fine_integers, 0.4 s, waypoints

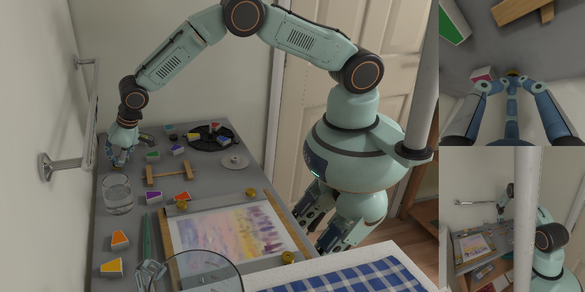R 673 -112 850, 30 -18 -94, 78 60 14, 0, tips 0 -4 145, 3 5 146, -6 3 146. Base. Camera 598 806 1425, -23 -83 -51, -96 26 0
67254,-11226,84962,12585,24881,-321,0,0,-411,14478,328,491,14560,-623,329,14611,0,0,0

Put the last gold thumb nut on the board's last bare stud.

64165,-10906,84657,12629,24944,-361,4918,0,2485,12261,-3219,-1826,10754,3112,-1849,10801,-21,14,3
